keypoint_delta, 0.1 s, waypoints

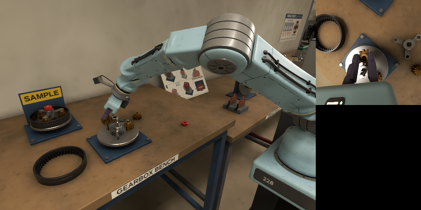R -186 322 621, -57 82 1, 2 0 100, 21. Base. Camera 431, 0 42 91, 100 -1 0

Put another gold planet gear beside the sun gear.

R500517500500500522500500480 B501500500
